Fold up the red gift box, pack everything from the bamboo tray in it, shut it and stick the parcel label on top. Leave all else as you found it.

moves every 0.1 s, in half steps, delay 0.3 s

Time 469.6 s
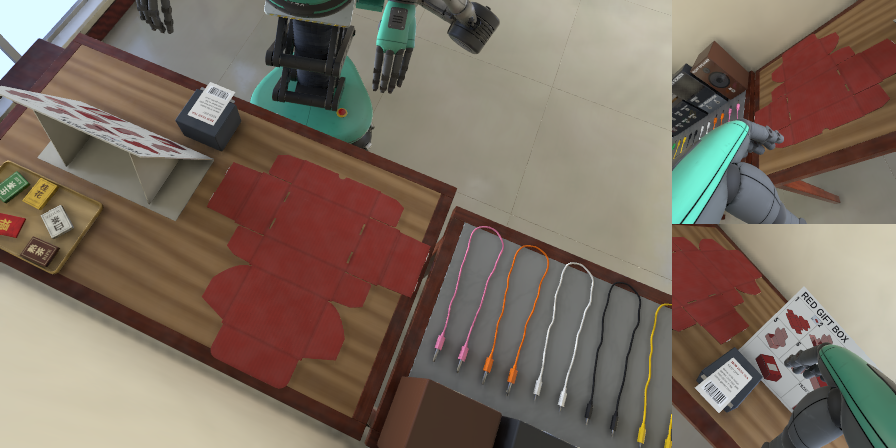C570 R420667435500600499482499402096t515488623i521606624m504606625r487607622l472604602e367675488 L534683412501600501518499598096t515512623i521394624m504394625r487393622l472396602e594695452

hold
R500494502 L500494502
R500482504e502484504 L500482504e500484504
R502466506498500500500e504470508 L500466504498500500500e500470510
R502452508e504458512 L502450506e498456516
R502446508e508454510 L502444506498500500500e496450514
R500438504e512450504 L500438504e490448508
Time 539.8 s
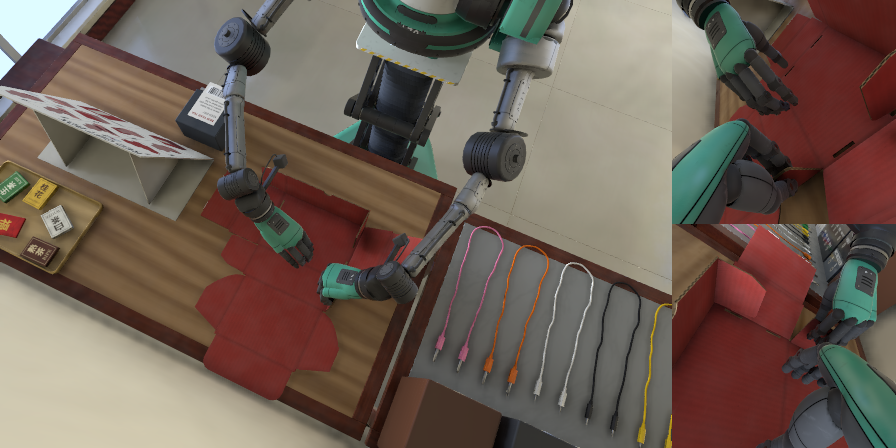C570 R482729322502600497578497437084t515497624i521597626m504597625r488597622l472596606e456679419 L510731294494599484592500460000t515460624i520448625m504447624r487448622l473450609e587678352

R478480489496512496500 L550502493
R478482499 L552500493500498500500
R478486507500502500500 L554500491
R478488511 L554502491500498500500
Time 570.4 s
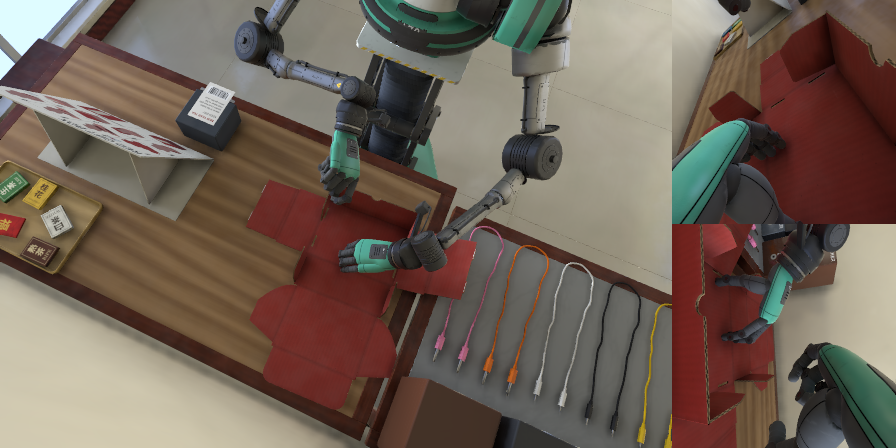C570 R502707346442573463534480408029t516516607i516578607m506544574r490540566l478539560e460700440 L528739314498600499598501479088t513507623i521403625m503406624r488402621l473403606e614693359

R454514513511486464500
R456514513511486464500
R456514513511486464500
R454514513511486464500
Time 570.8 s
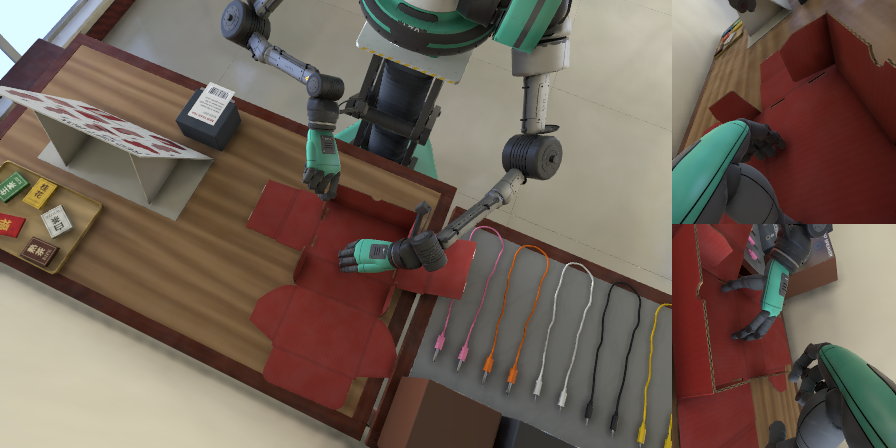C570 R495710348461585464537479410029t516516607i516578607m506544574r490540566l478539560e452696450 L528739314498600499598501479088t513507623i521403625m503406624r488402621l473403606e614693359

R454516513511486466500
R452518511513486468500
R452524511515484472500
R450532511515482480500
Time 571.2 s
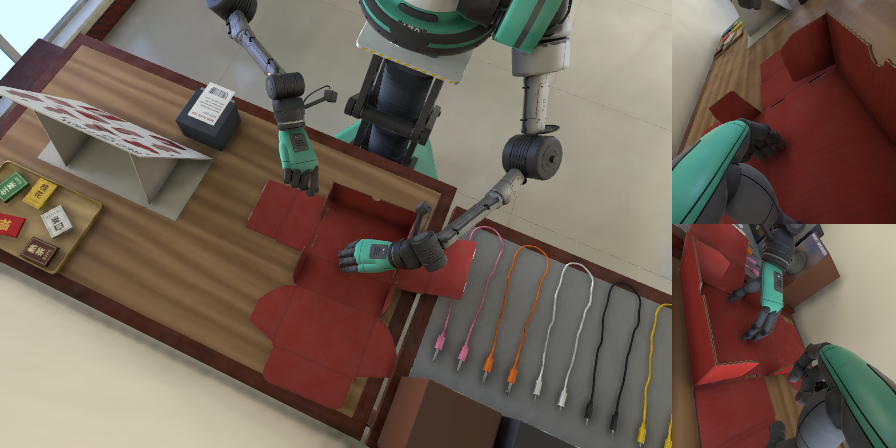C570 R487713352489594469541476412029t516516607i516578607m506544574r490540566l478539560e444687461 L528739314498600499598501479088t513507623i521403625m503406624r488402621l473403606e614693359

R448546513516478490500
R448560513518474498500
R450568513518472506500
R454570511518472510500
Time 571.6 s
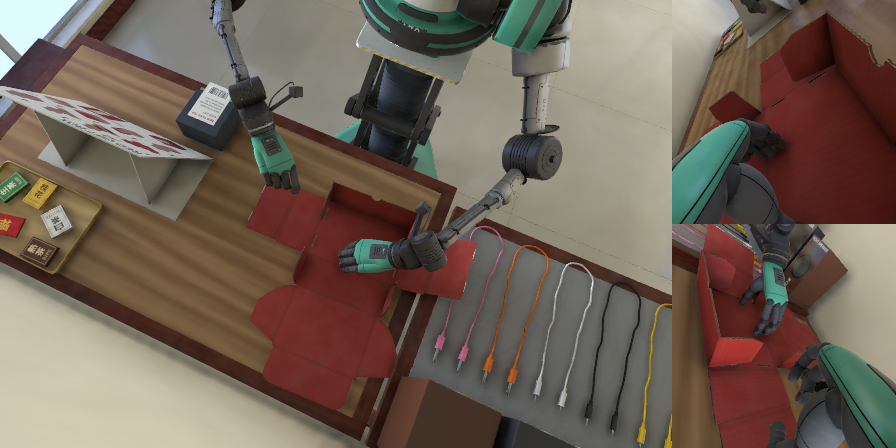C570 R479717355506597477546476414029t516516607i516578607m506544574r490540566l478539560e440680466 L528739314498600499598501479088t513507623i521403625m503406624r488402621l473403606e614693359

R462568509514476510500
R470568507512482508500
R482564504508490504500
R492556500506494504500
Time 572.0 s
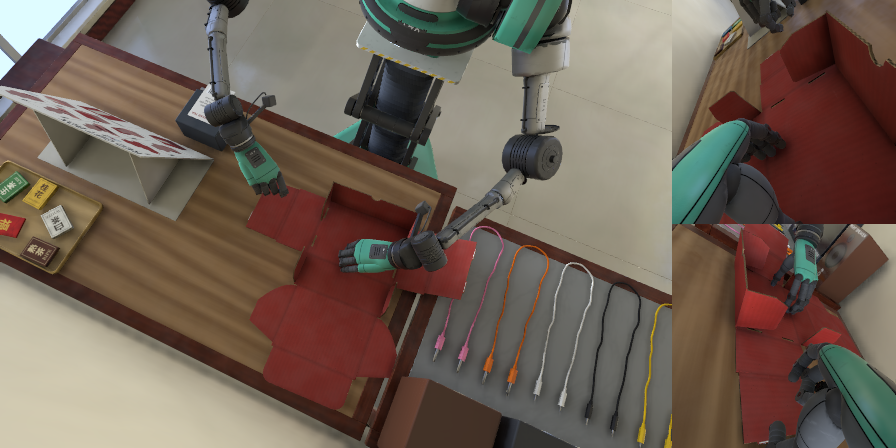C570 R468731359507599491563489423029t516516607i516578607m506544574r490540566l478539560e441681464 L528739314498600499598501479088t513507623i521403625m503406624r488402621l473403606e614693359

R498538498
hold
hold
hold
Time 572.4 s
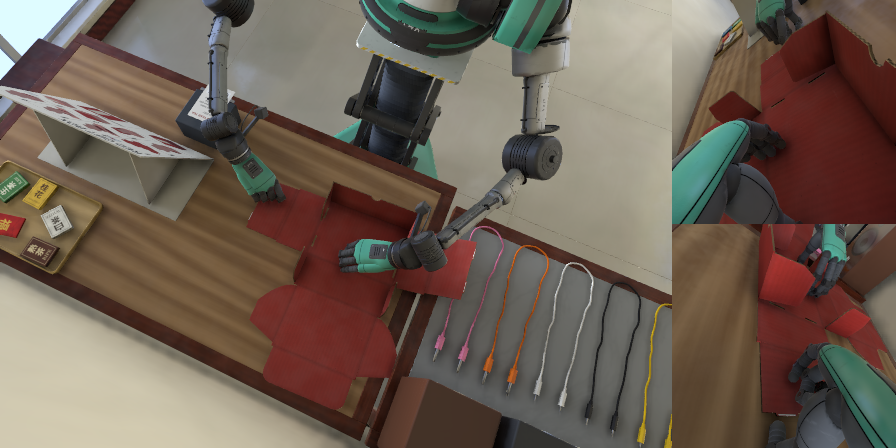C570 R465742360504600496569494428029t516516607i516578607m506544574r490540566l478539560e443685460 L528739314498600499598501479088t513507623i521403625m503405624r488402621l473403606e614693359

R504512498i500500501 L500530502
R508510496 L498530500
R514508494500500498500
R520508491i500501502
R520510489t500499501
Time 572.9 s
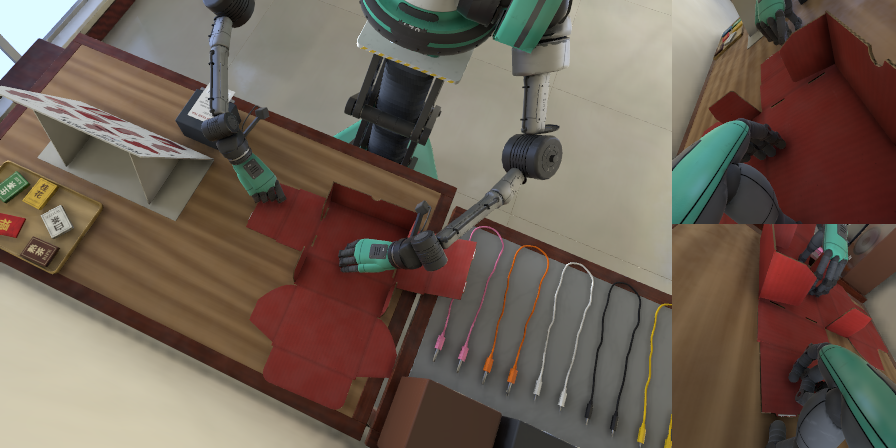C570 R465742360503600496569495428029t516516607i516578607m506544574r490540566l478539560e443685459 L528739314498600499598501479088t513507623i521403625m503405624r488402621l473403606e614693359

R520510489
R518510492t501500500i499502501
hold
Rt502503499i499502500
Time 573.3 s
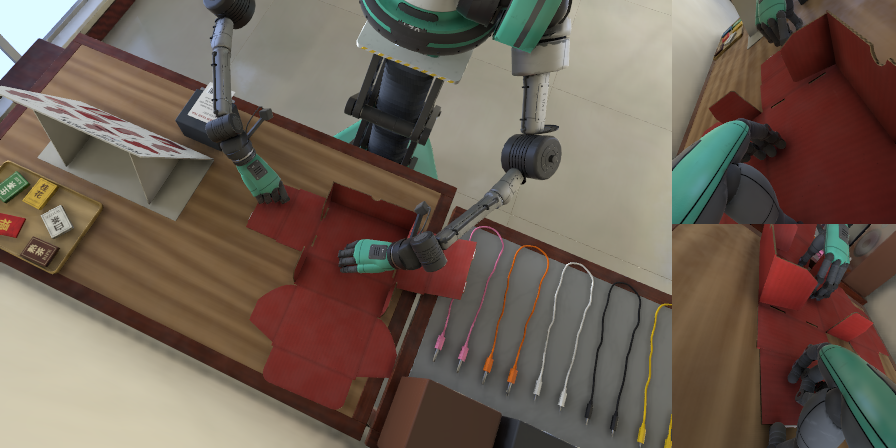C570 R467742359503600496569495428030t515515607i516576607m506544574r490540566l478539560e443686459 L528739313498600499598501479088t514508623i521403625m504406624r488402621l473403606e614693359

Rt503504499
hold
R508510494t504505498
R504506496500500496500t504506498
R502500498496500492500
R504494496490500486500t504505498
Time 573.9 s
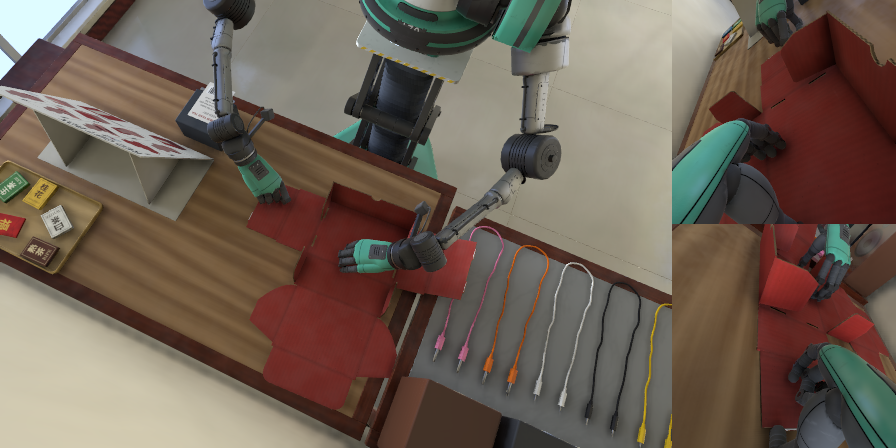C570 R468742359503600496569495428033t514513608i516578608m506544574r490540566l478539560e443686458 L528739313498600499598502479088t514508623i521404625m504407624r488402621l473403606e614693359

R506486496482500482500i500499500
R506482496477502479500t503504498
R508478496475502475500
R508478496475500475500
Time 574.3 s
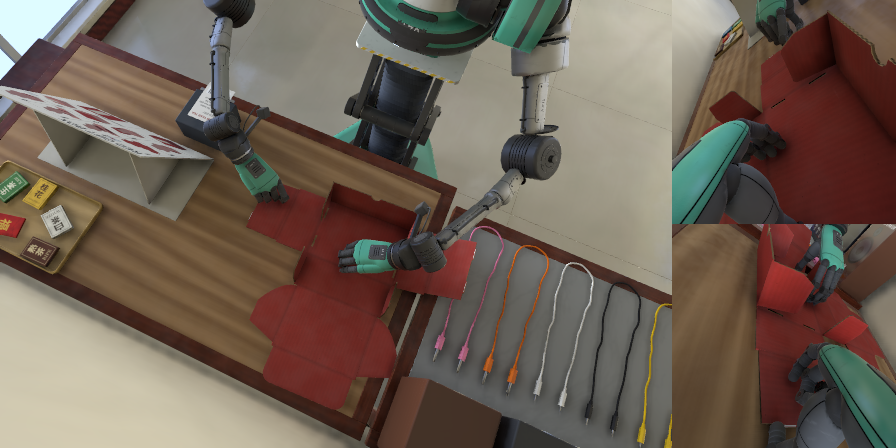C570 R467741359508599492569488428031t516516608i516579608m506544574r490540566l478539560e443686460 L528739313498600499598502479088t514508623i521404625m504407624r488402621l473403606e614693359

R514468492479500479500e505504520
R524458483486500484500t501504497e498498508
R533448477492500488500
R539446471
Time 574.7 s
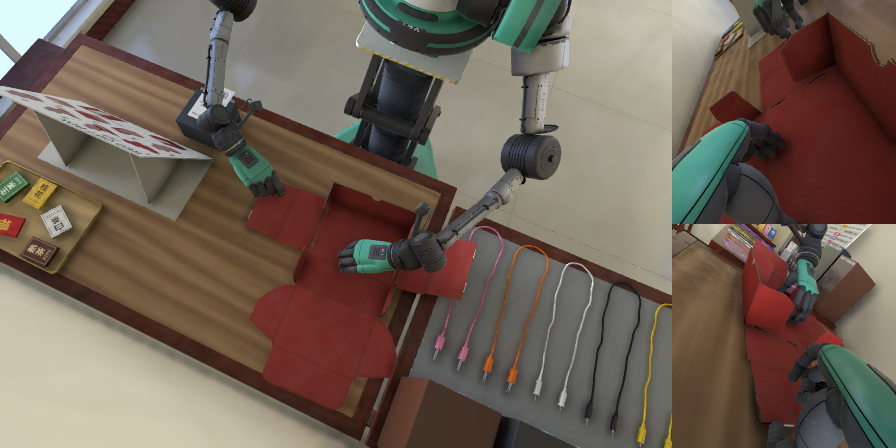C570 R467736359523594475565466432030t517516607i516578608m506544574r490540566l478539560e444687467 L528739313498600499598502479088t514509623i521404625m504407624r488402621l473403606e614693359

R543450469t500504498
R541456467
R537456469t498499500
R531450475t498497501
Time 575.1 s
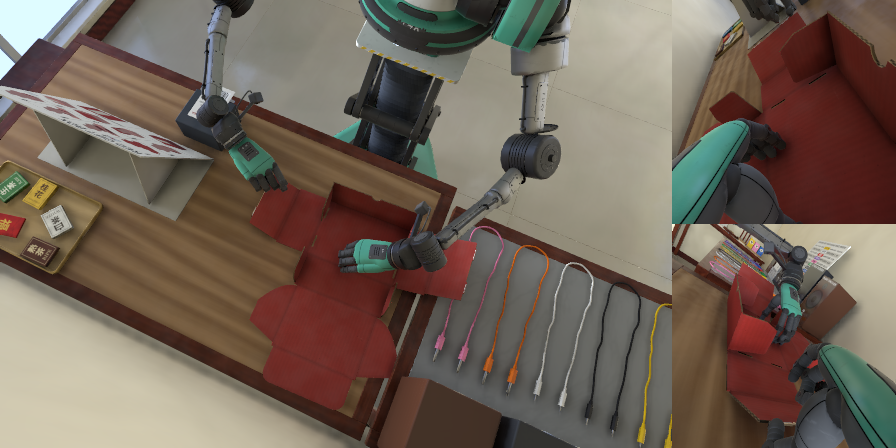C570 R471726358528592471563460434028t518517606i516578608m506544574r490540566l478539560e443686468 L528739313498600499598502479088t513508623i521404625m503407624r488402621l473403606e614693359

R533454477t498496501
R535458475t499497501
R539464475 L502530504
R545468475
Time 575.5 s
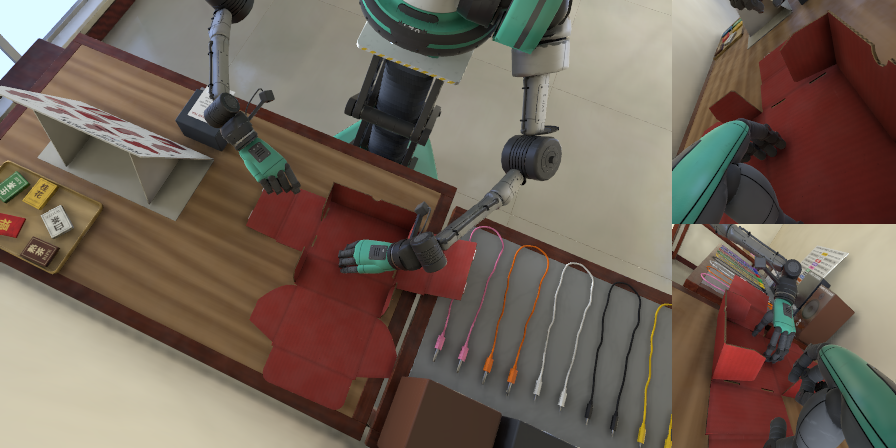C570 R480716352529591471563459434027t516518606i516578608m506544574r490540566l478539560e442685463 L528739313498600499598501479088t514508623i521403625m504406624r488402621l473403606e614693359

R547474475
R553478473
R555482473
R561484470
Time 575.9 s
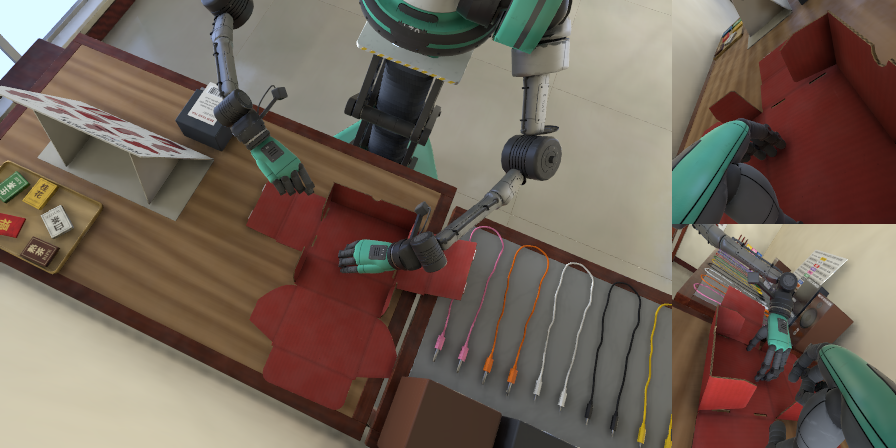C570 R488708348529591471563459434030t516516607i516578608m506544574r490540566l478539560e442685458 L528739313498600499598501479088t514508623i521404625m504407624r488402621l473403606e614693359

R549488477e507500468
R526496485
R504500494
R498504496500502500500
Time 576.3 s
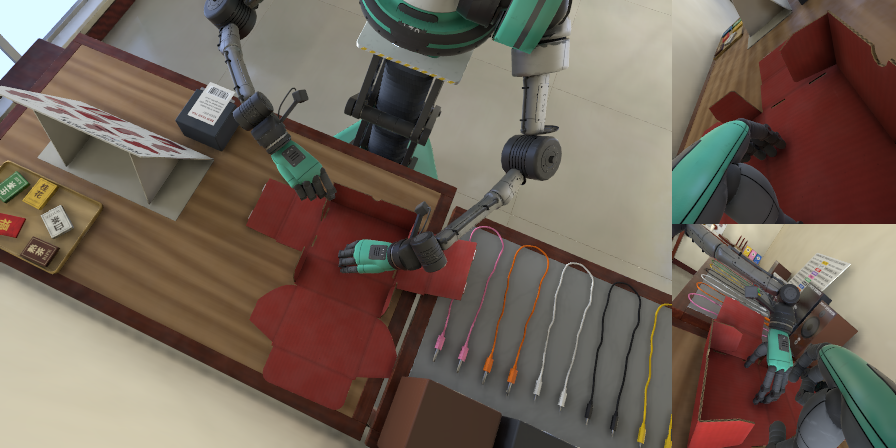C570 R500704343529591471563459434030t516516607i516578608m506544574r490540566l478539560e444686450 L528739313498600499598501479088t514508623i521404625m504407624r488402621l473403606e614693359

hold
R498502496
R492506500
R462522515504500504500
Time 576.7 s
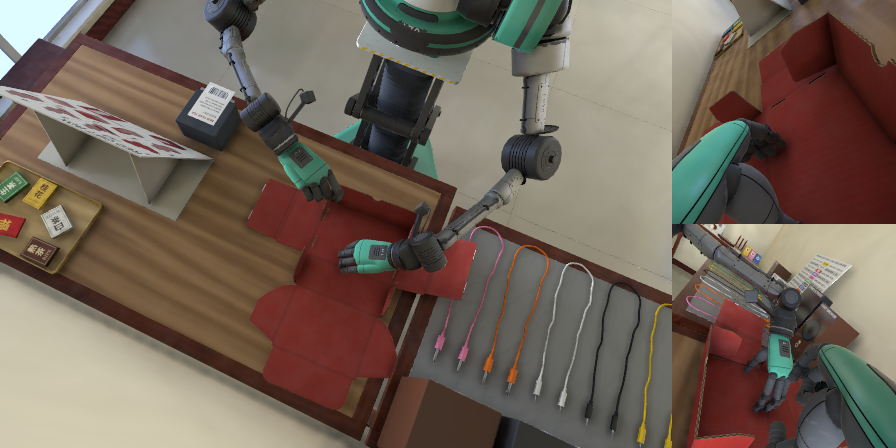C570 R502704342528591470563459434030t516516607i516578608m506544574r490540566l478539560e445686448 L528739313498600499598501479088t514508623i521404625m504407624r488402621l473403606e614693359

R433540530508500508500
R413550540512500510500
R411554542512498510500
R413556540512498510500
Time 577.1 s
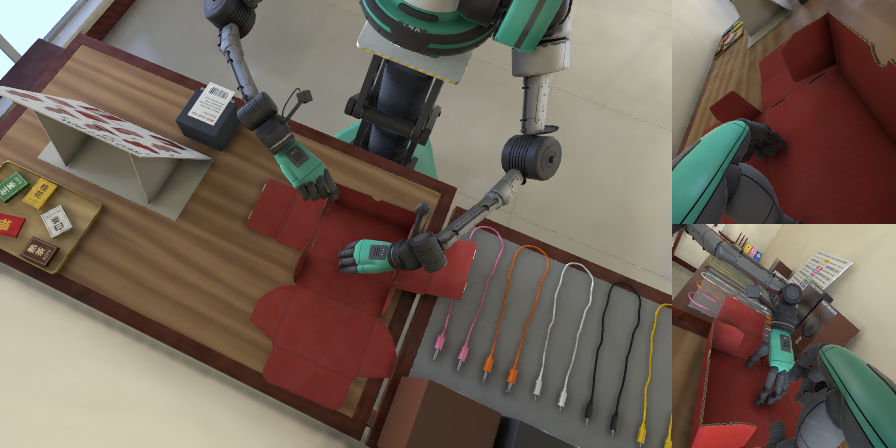C570 R500705343527592471563460433030t516516607i516578608m506544574r490540566l478539560e444685450 L528739313498600499598501479088t514508623i521404625m504407624r488402621l473403606e614693359

R417560538512500512500
R423566534514500512500
R431574528514500514500
R447580521514500512500
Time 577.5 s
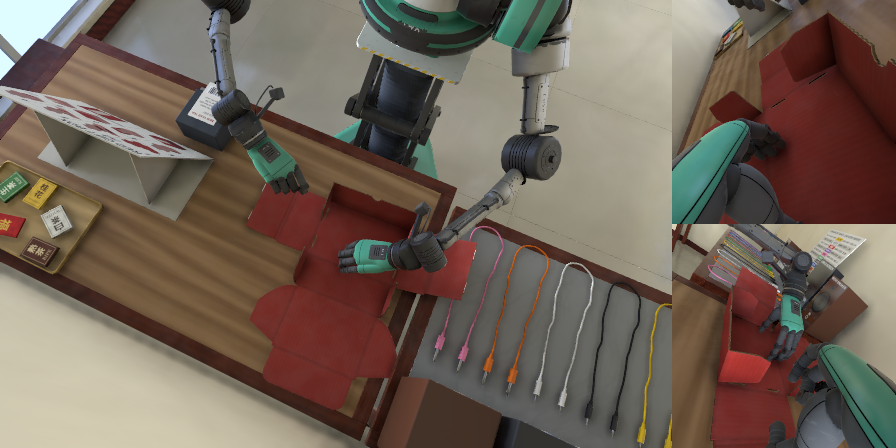C570 R481717353520596479566471431030t516516607i516578608m506544574r490540566l478539560e441682459 L528739313498600499598501479088t514508623i521404625m504407624r488402621l473403606e614693359

R458580513514500512500
R476576505512500510500
R488566500508500508500
R502542496504500506500
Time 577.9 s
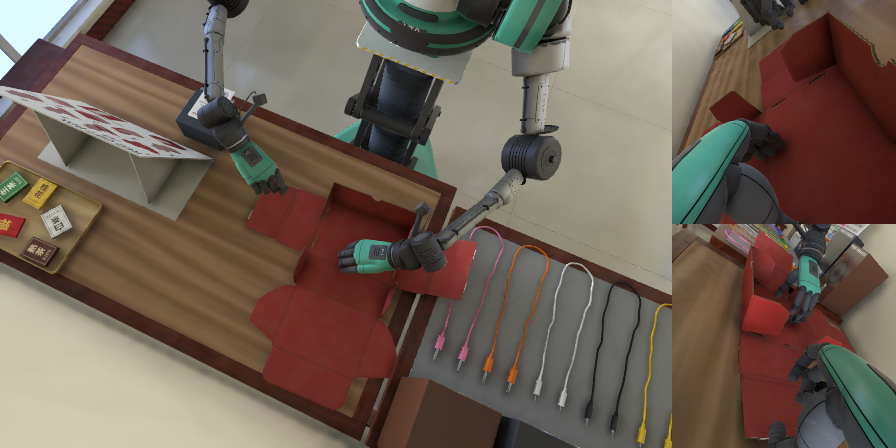C570 R468731359512598487568482428030t516516607i516578608m506544574r490540566l478539560e441682463 L528739313498600499598501479088t514508623i521404625m504407624r488402621l473403606e614693359

R510516492
R514504492e498498492
R516504492e498498494
hold
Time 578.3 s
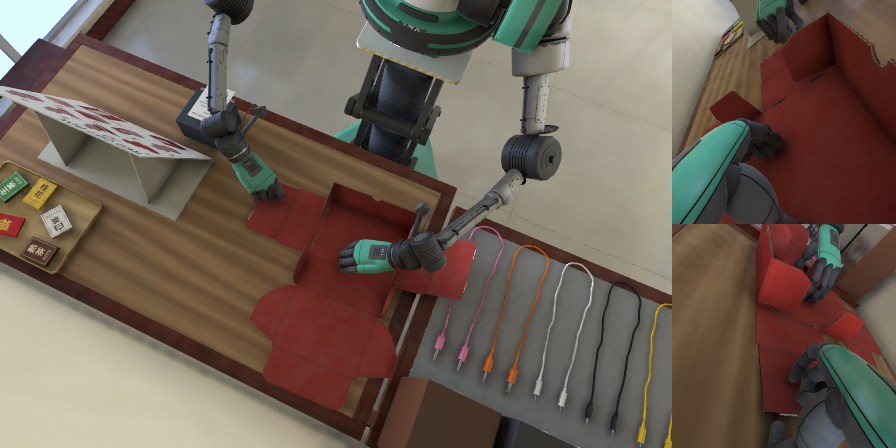C570 R466741360507599492568489428029t516516607i516578608m506544574r490540566l478539560e442685461 L528739313498600499598501479088t514508623i521404625m504407624r488402621l473403606e614693359

R506504494i500500499
hold
Rt501501500
hold
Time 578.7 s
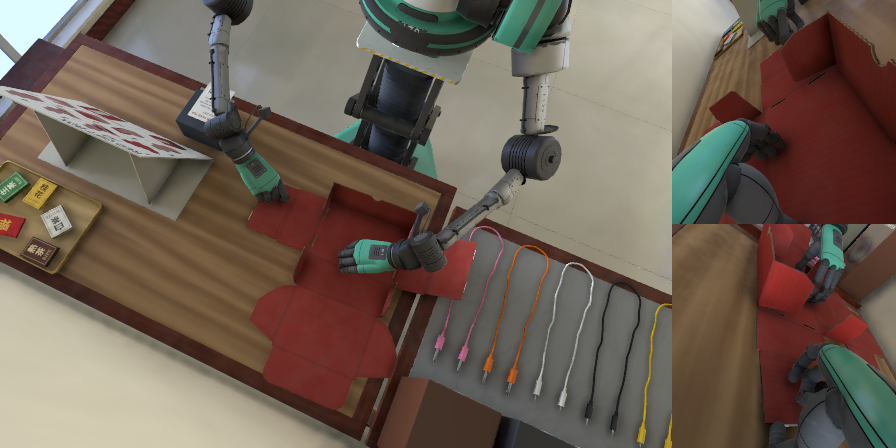C570 R468741359507599493568490428030t515515607i516578607m506544574r490540566l478539560e442684460 L528739313498600499598502479088t513508623i521404625m504407624r488402621l473403606e614693359

R502498496496500494500
R502488496486500484500i500500501
R502478496477500477500
R502474496473500475500
R504472496473500475500
R508468494473500475500
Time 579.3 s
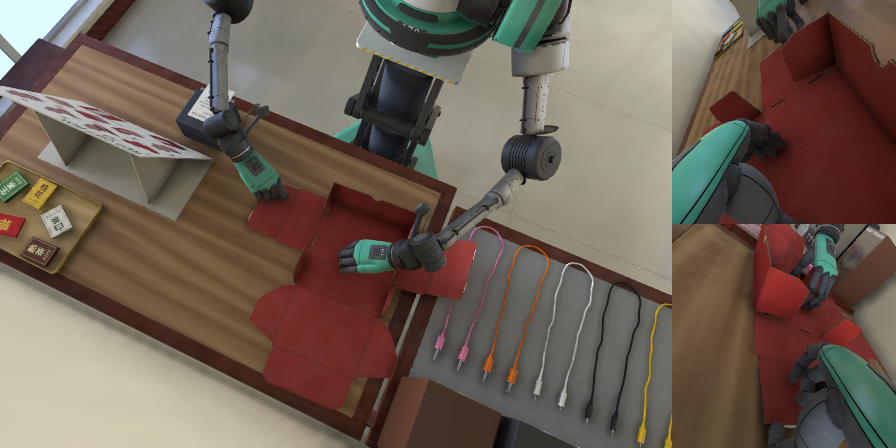C570 R468740359513598487568482429030t516515607i516578607m506544574r490540566l478539560e442685462 L528739313498600499598501479088t514508623i521404625m504407624r488402621l473403606e614693359

R512464490477500477500t501502499
R518462486483500480500t501502499
R520470483490500488500
R516484488494500494500
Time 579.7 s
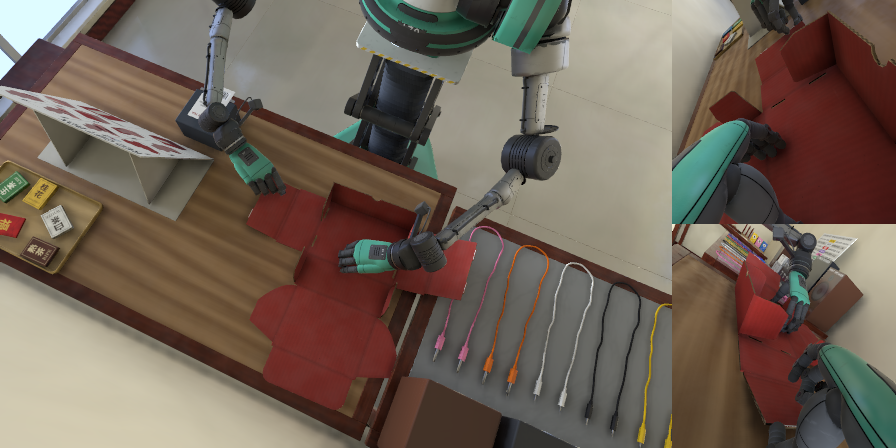C570 R469733359528591470563459434030t516515607i516578608m506544574r490540566l478539560e444687468 L528739313498600499598501479088t514508623i521404625m504407624r488402621l473403606e614693359

hold
Rt499500500
hold
R500498494
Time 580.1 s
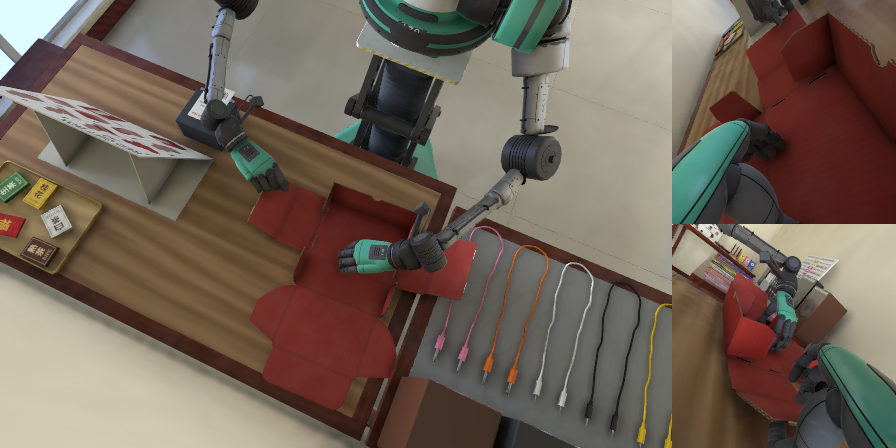C570 R472728357534587464560450437028t517517606i516578608m506544574r490540566l478539560e445688469 L528739313498600499598502479088t513508623i521404625m504407624r488402621l473403606e614693359

R514482484502500500500
R529464475504500502500
R541454469504500504500
R541454469506500504500t500499500
R543456469506500504500e489482468
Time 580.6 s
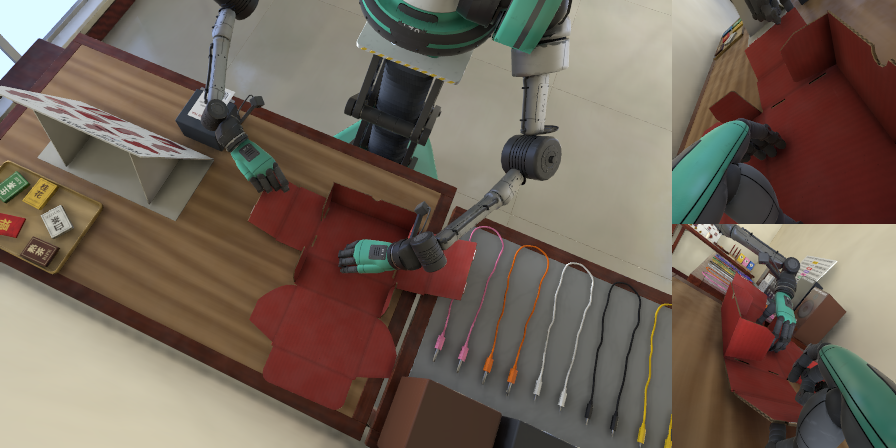C570 R473727356534587464560450437029t516517607i516578608m506544574r490540566l478539560e445688469 L528739313498600499598501479088t514508623i521404625m504407624r488402621l473403606e614693359

R545458471506500506500
R549460471504500506500
R551462471504500504500
R553466471504500502500
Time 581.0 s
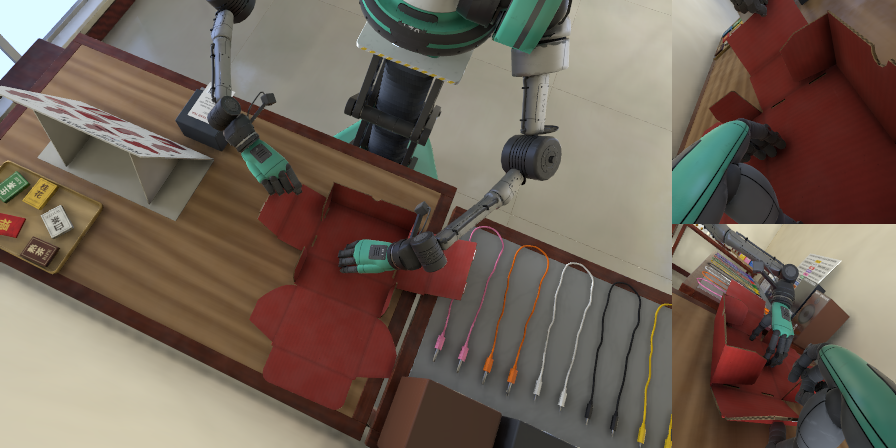C570 R481718351532589467561454435030t516516607i516578608m506544574r490540566l478539560e443686463 L528739313498600499598501479088t514508623i521404625m504407624r488402621l473403606e614693359

R555470473
R557474473502500502500
R555480473
R535488479t500501500
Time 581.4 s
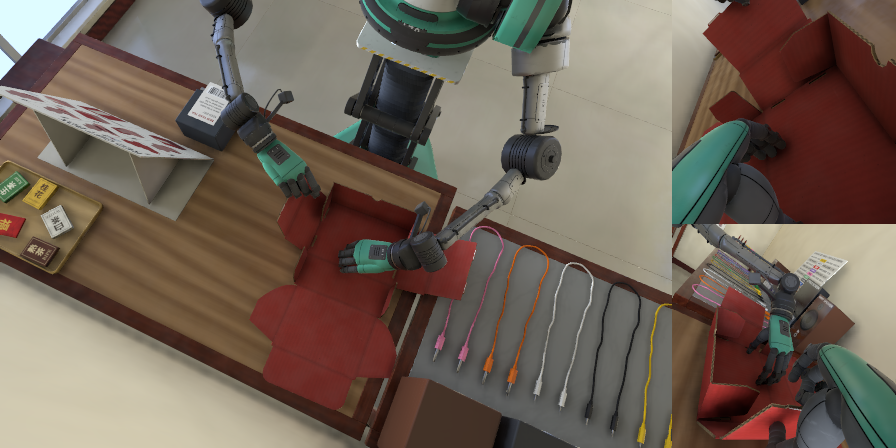C570 R492710346529591470563458434030t516515607i516578608m506544574r490540566l478539560e442684456 L528739313498600499598501479088t513508623i521404625m504407624r488402621l473403606e614693359

R514494490
hold
Rt501501499
hold
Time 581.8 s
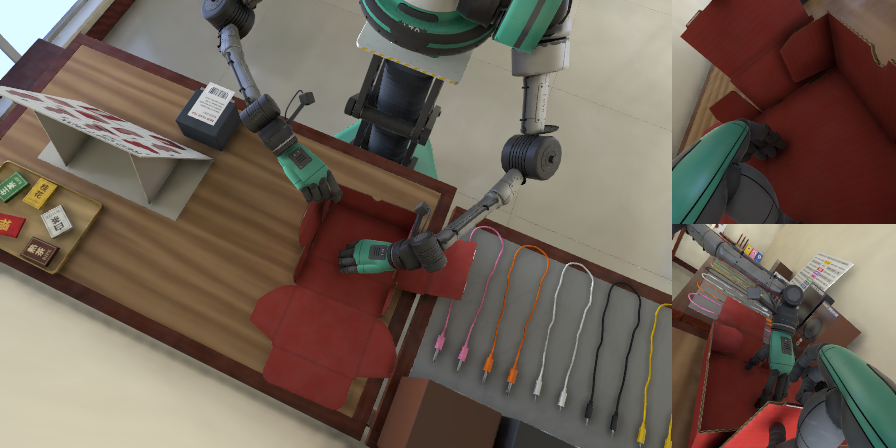C570 R502705342528591471563460434030t515515607i516578608m506544575r490540566l478539560e444684448 L528739313498600499598502479088t514508623i521404625m504407624r488402621l473403606e614693359

R480498501504500502500t501501499m500499499 Lt502485502i500505501m500497502r500506500l500505502
R450488507508498506500 Lt502476502i500509501m500500501
R436476506512494512500 L502522504t502466501i500515501m500503501
R448468497514490514500 L502512504t502464500i500515501r500502500
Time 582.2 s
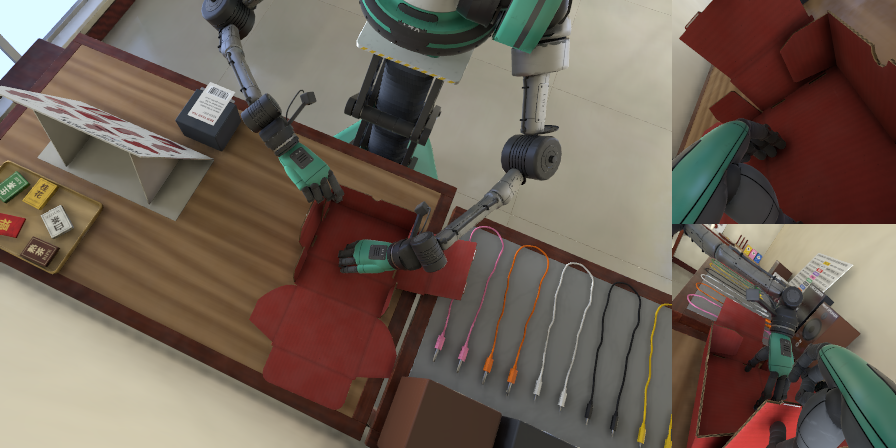C570 R502705342528591470563459434030t516516607i516578608m506544575r490540566l478539560e444684448 L528739313498600499598501479088t514508623i521404625m504407624r488402621l473403606e614693359

R480472483516486516500 L506490500t503467499i500514501m501504501
R511480470514484516500m500501501 L512462496t503474497i500512499m500505500r500504500l500503501e516484490
R531494463512482514500t500499500 L520428489t502481495i500515497m500512499r500510500l500509502
R541504465508482512500 L530406487t501484495i500516497m500516499r500514500l500514501
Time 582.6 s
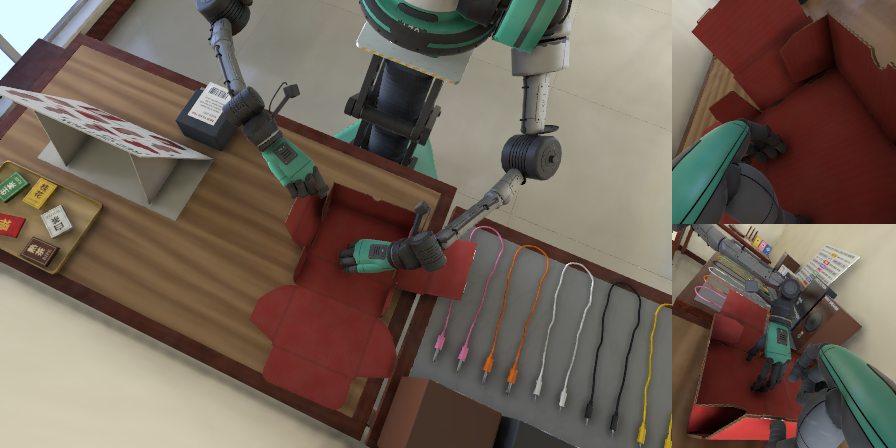C570 R492701344523595478568468434028t516517607i516578608m506543574r490540566l478539560e442680447 L528738314500600499598500479069t513494625i521412626m504409625r488408621l473407608e614692359

R545514469508482510500 L538406481t499509502i500501500m500501500r500501500l500503500
R547520473506482510500e531490441 L539414469t499512504i500501501m500500501r500502500l500504500
R553526475506484512500 L533434451498502500500m500504500r500505500l500505500
R563532476506484514500 L522458433494506500500m500512500r500512500l500512500
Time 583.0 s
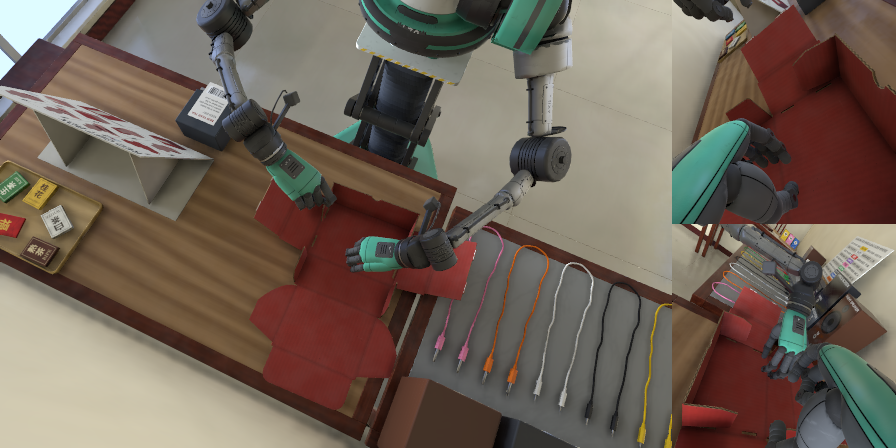C570 R495699338516598488577479439029t516517607i516578608m506544575r490540566l478539560e446678433 L530729312500600500598500479028t516465621i521428624m504417625r488415621l473413609e617688357

R576542480508486514500 L512482418490510502500t500499500m500501500r500510500l500508500
R584548480508486516500 L506498404488512502500t501487497i500506499m500500499r500507500l500505500
R570540484506490514500 L502504418490510502500t500501500i501500500m500503500r500502500
R540520493504494508500 L499504456t500497499i500501500m500504500r500501500
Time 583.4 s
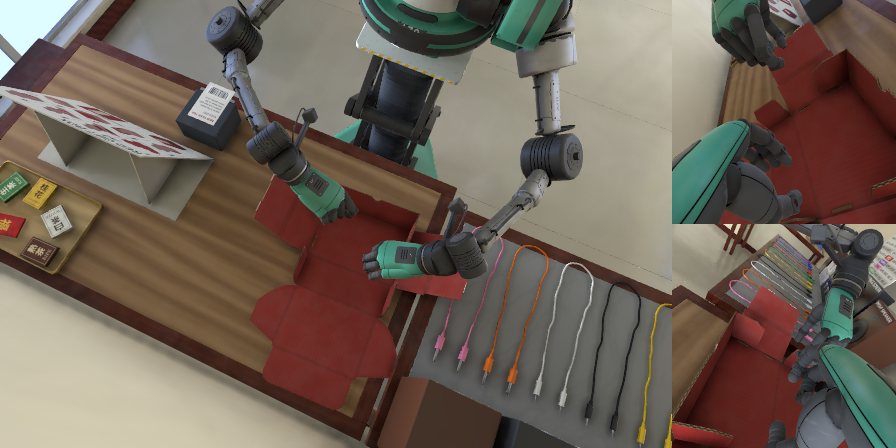C570 R507704333509599495585490449029t516516607i516578608m506544575r490540566l478539560e453676421 L538713303499600498597500477031t515474624i521431625m504426625r488424622l472424609e618682353

R510504500 L500502488t501491498i500505499m500506500
Lt500504501i500499500m500502500
Li500497501
Lt499510502
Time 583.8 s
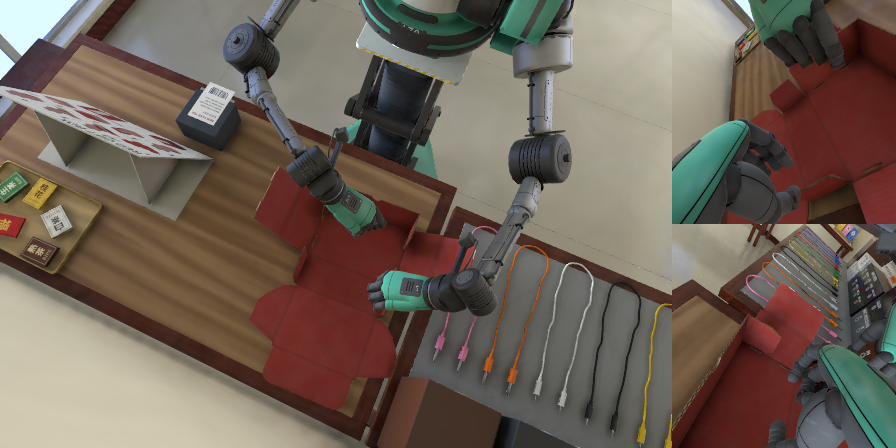C570 R520711329500600501589500455029t516516607i516578608m506544575r490540566l478539560e461676412 L539713288497600493596501471025t515471623i521433625m504429625r488430622l472429609e608675349

hold
Lm500501500
R500498502
hold
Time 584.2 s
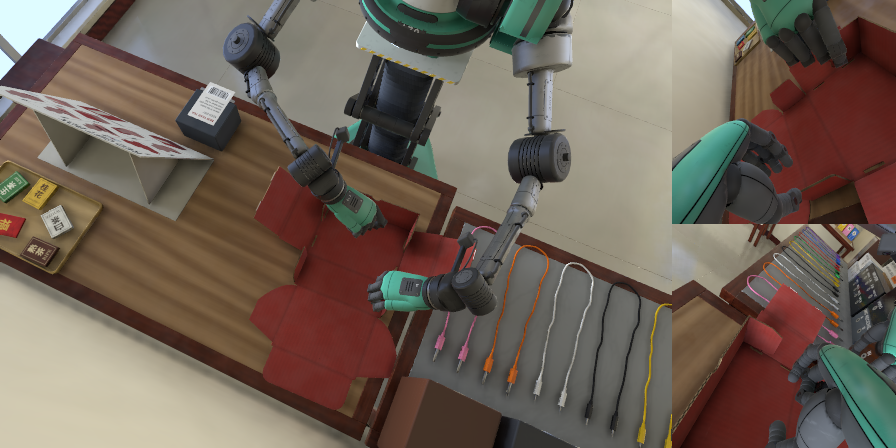C570 R519711330500600501589500455029t516516607i516578608m506544575r490540566l478539560e461676412 L538713288497600492596501471026t515472624i521432625m504431625r488430622l472429609e608675349

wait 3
Rt501498504i500503505m500500504r500500501
Rt503491512i500512514m499502520r499499513l501498505
Rt499482516i502526514m498523541r498510539l501500525
Rt499476512i504523509m498554544r495544554l497524545
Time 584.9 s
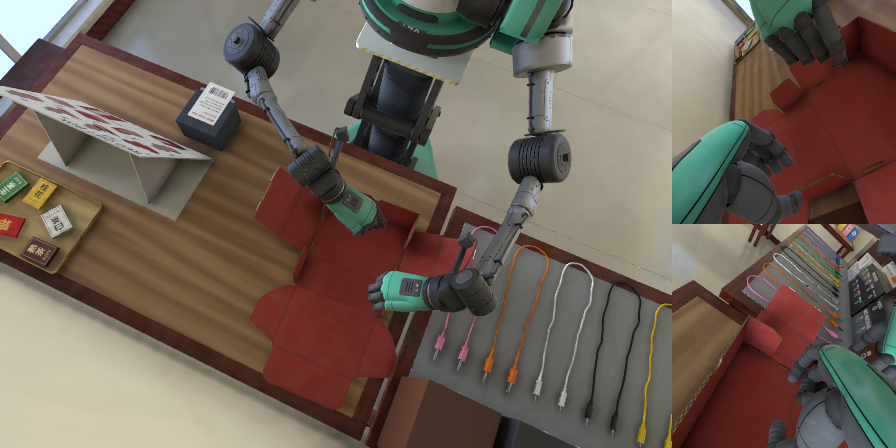C570 R520711330500600501589500455029t516516607i516578608m506544575r490540566l478539560e461676412 L539713288497600492596501471028t515475624i521431626m504432625r488430622l472429609e608675349

Rt499481505i505512503m499552529r498565540l492559539
Rt499489500m500536509r499549518l492562517
Ri502500501m500516500r501524500l497538498
Rm500509500r501511498l500514494
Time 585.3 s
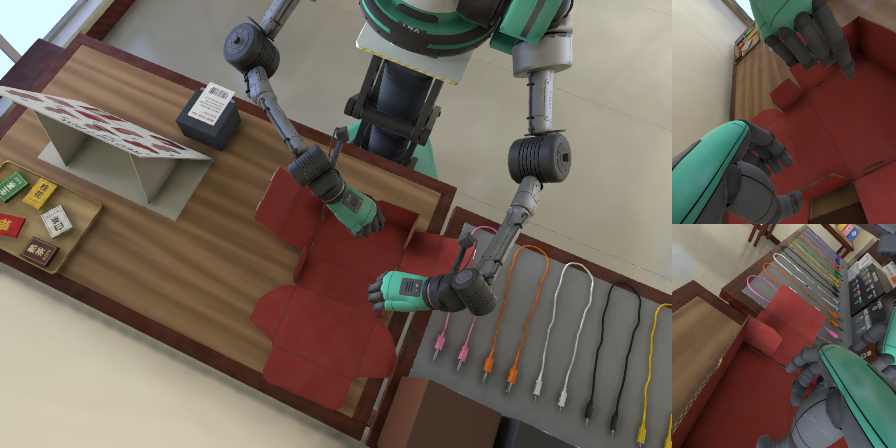C570 R520711330500600501589500455070t516499623i517603623m504565616r488550606l479540587e461676412 L539713288497600492596501471028t515475624i521431626m504432625r488430622l472429609e608676349

Rm500506500l500506497
R502522502t499504501i500495501m500495500r500497499l500501500 L500508500500502500500t500502500i500499500m500499500l500499500
R502562502t499505502i500495501m500496500r500495500 L500522500500506500500
R502592502t500508501i500497500m500496500r500495500 L500536502498508500500t500501500
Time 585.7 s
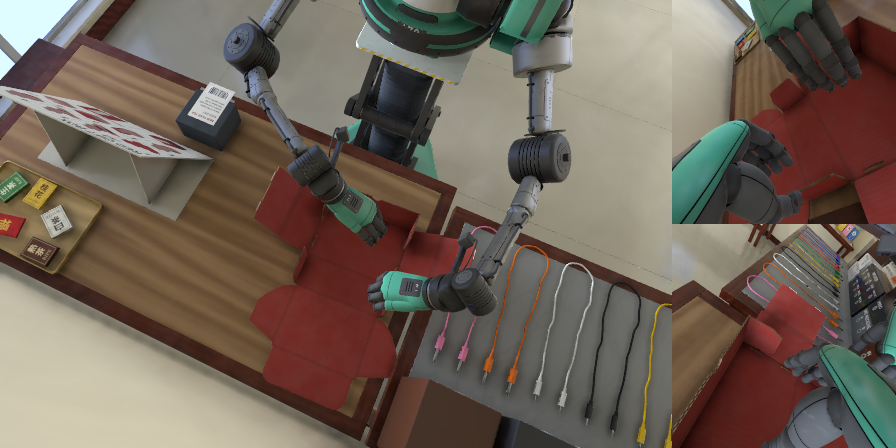C570 R520711330500600501589500455096t516488623i521605624m504604625r487601622l472600605e461676412 L539713288497600492596501471028t515475624i521431626m504432625r488430622l472429609e608676349

R500594500498502500500m500496500r500497500l500497501 L500542502498508498500
R500580500t500504500i500504498l500497501e508526510 L502544500
R500566502i500504498l500499501e506518508 L500542500500502500500
R500554502t500498500i500508498m500501500l500500501 L500544500
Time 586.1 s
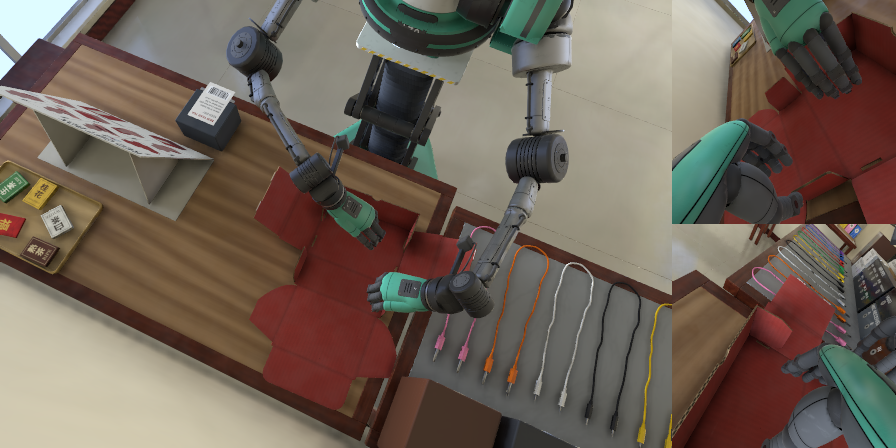C570 R520719330500600501589500455092t515491624i521596627m504601626r488600622l472601604e463681414 L539716288497600492595501469030t515476624i521431626m504431625r488430622l472428609e607676349

R502548502t500502500i500504499m500498500 L500544502
R500536500t500500499i500506499m500499500l500501499 L502538500
R498524502i500499499l500501500
Rm500501501
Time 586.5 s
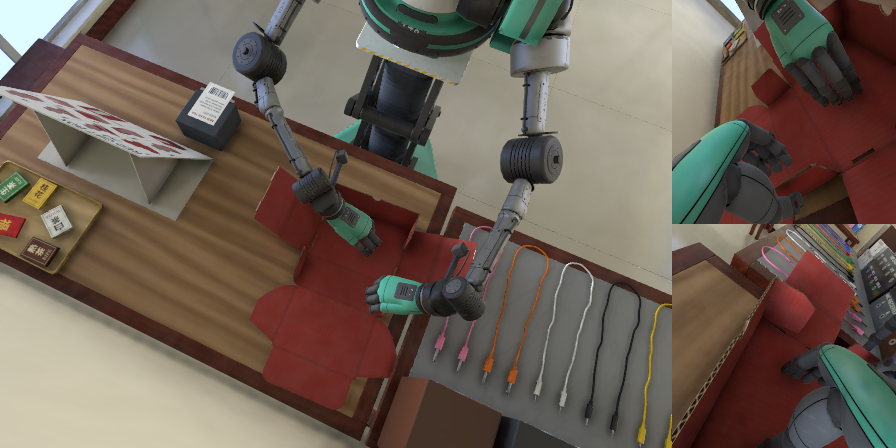C570 R520735330500600500589500454085t515496625i521596627m504597625r488598621l472599605e465685415 L539725288497600492594500466030t515476624i521430626m504431625r488430622l472428609e605678350

Rl500501500 L498502498
hold
hold
Ri500502499
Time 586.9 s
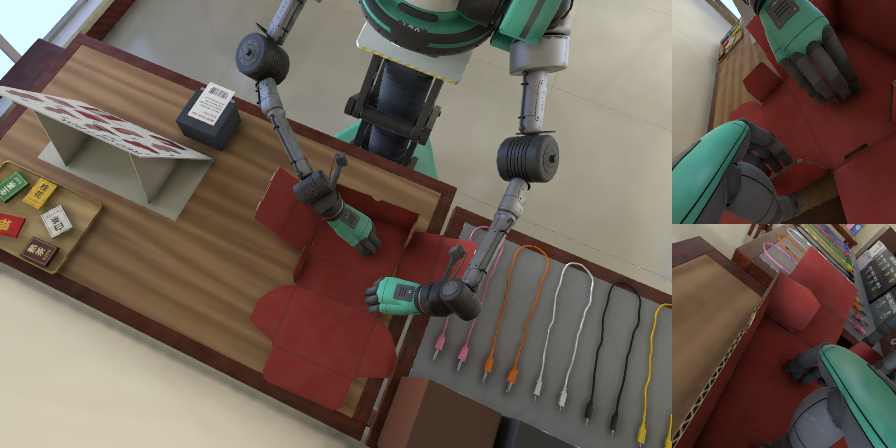C570 R520737330501600498589498455088t515494624i521598627m504596624r488598621l472598606e465686416 L539730288497600492594500466030t515476624i521430626m504431625r488430622l472428609e604680351

hold
Rt500509502i500504499m499500501 L498500496
Rt500515502i500501500m499498501 L498500494
Rt500517502i500499500
Rt500515502m500497501
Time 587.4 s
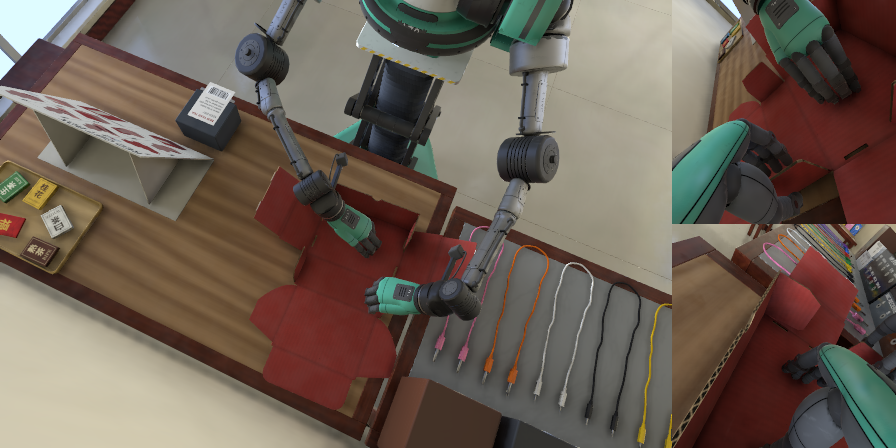C570 R520737329501600498589498454088t515494623i521597627m505596624r488598621l473597606e465686416 L539730288497600491594500466030t515476624i521430626m504431625r488430622l472428609e604680351

Rt500516502
Rt500514501i500499500
Rt500511501i501500500m500497501 Lt500497500i500504500m500502500r500503500l500503500
R498524502 Lt500495500i500506500m500504500r500505500l500505500
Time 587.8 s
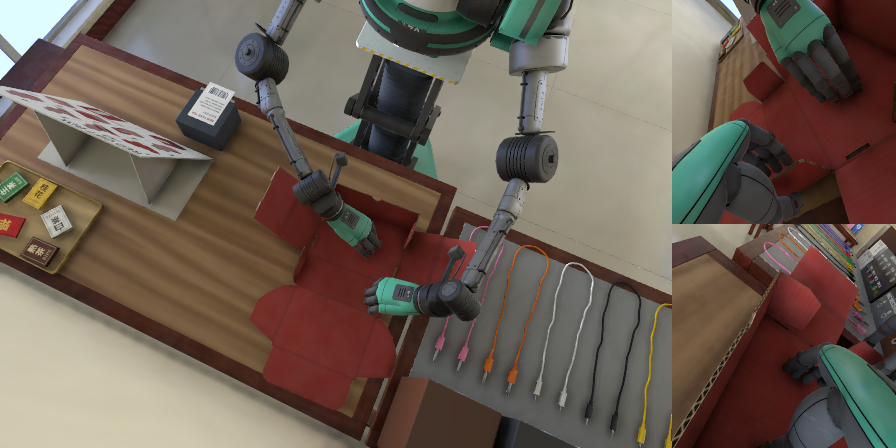C570 R520737330501600499589499455087t515496624i521598626m504597624r488598622l473597606e465686416 L539730288497600491594500466030t515476624i521430626m504431625r488430622l472428609e604680350

Rt500509501i500501500 Lt500495500i500506500m500504500r500505500l500505500
Rt500507501m500498501 Lt500495500i500506500m500504500r500505500l500505500
Rt500505501i500502499 Lt500496500i500506500m500504500r500505500l500505500
R498524502t500504501m499499501 Lt500496500i500506500m500504500r500505500l500506500
Ri500503499 L498502498t500496500i500506499m500504500r500505500l500506500
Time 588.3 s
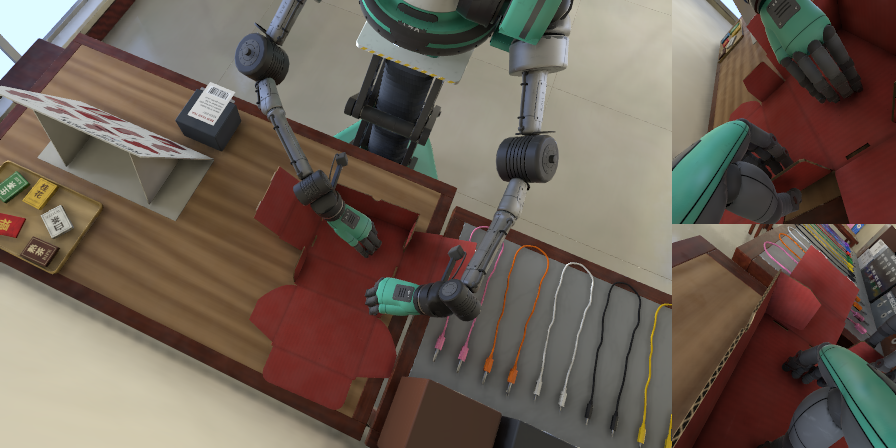C570 R520737330501600499589499454087t515496624i521599626m505597624r488598621l473597606e465686415 L539730288497600491594500466021t515471624i521436626m504434625r488435622l472433609e604680350

Rt500504501 Lt500496500i500506499m500504500r500505500l500506500
Rt500503501 Lt500496500i500506500m500504500r500505500l501506500
Lt500495500m500504500r500505500l501506500
R496524502t500506501i500499501 Lt500495500i500504500m500505500r500505500
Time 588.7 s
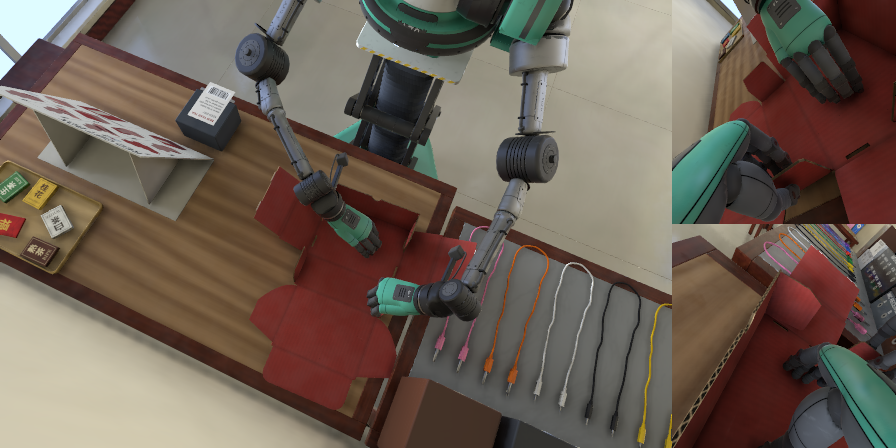C570 R520737329501600499589499455088t515495624i521601625m504596624r488598621l473597606e466686415 L539730288497600491594500466010t515466624i521444625m504439625r488441622l472440609e604680350

Rt500510501i500497501m500499501 Lt499500500r500504500
Rt501514501i500495501m500498501 Li500501499m500505500r500501500
Rt501518502i500494502m500496502 Lt500496499i500502499m500499500r500501499l500502500
R496526502t501520502i500495501 Lt502483495i499507498m500502499r500502499l500504500
